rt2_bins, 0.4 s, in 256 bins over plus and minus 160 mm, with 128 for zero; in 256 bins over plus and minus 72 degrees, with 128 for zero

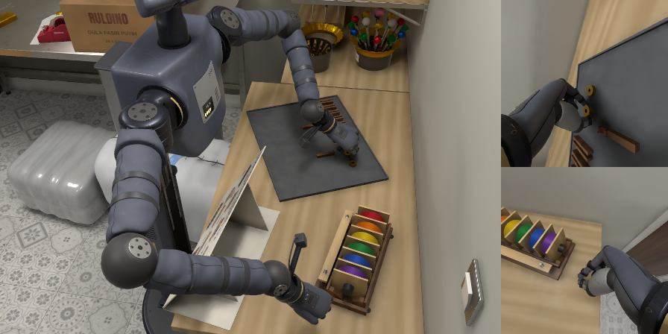R 471 -299 113, -17 45 -88, 96 -10 -24, 0, tips 14 38 123, 19 49 125, 7 44 68, -10 41 61, -21 40 55. L 454 334 27, 13 42 -90, -96 29 0, 10, tips 15 -28 124, 15 -63 125, 7 -43 71, -10 -40 63, -21 -39 56. Base. Camera 569 -931 1170, -25 67 -69, 95 31 -4

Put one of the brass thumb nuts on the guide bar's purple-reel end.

0 128 128 128 128 128 128 255 128 128 128 128 128 128 128 128 128 128 128 128 128 128 128 138 93 168 128 128 118 255 128 128 128 128 128 128 128 128 125 128 128 126 127 127 126 128 128 128
